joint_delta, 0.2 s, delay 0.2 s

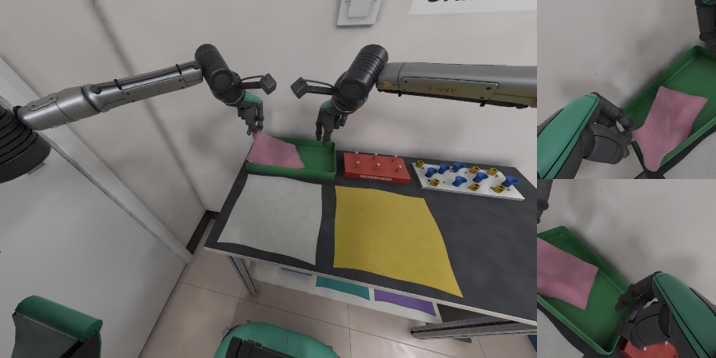R joints 114 24 -102 87 -109 63 -121, 626 -13 143, -1 0 -100, 98 18 -1, 8, tips 12 34 124, 27 57 126, 2 57 124, -10 41 62, -22 40 56. L joints 108 52 -92 99 69 -64 45, 618 189 151, 0 0 -100, -99 12 0, 0, tips 16 -51 118, 25 -55 126, 4 -30 114, -10 -43 56, -22 -42 51. Torso joints 181. Base. Head 14 35. Camera 173 22 444, 65 20 -73, 24 -97 -5

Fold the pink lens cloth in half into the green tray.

R476487503463515458421540t501481500i498520499m501521500r500500503l500500502 L495494501483506509480500t505476484i493526487m500501499r499501500l501500501 B500500500
